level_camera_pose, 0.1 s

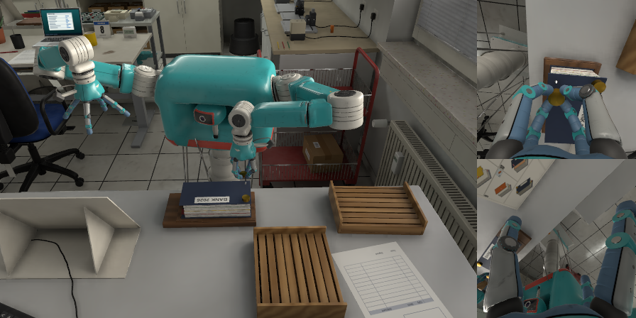R -451 521 976, 2 100 1, 0 -1 100, 126, tips 0 -72 124, 96 0 109, 0 72 124, -96 0 109. L -1 708 926, 0 100 -1, 77 -1 -64, 18, tips 0 16 122, 16 0 122, 0 -16 122, -16 0 122. Base. Camera 1583, -1 57 82, 100 2 0
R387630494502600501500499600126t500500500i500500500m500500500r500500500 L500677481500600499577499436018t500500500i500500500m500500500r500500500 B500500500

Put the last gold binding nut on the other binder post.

Rt500501500r501500500 L500678482500600499579499439003t500489494i483500490m501516491r515500492
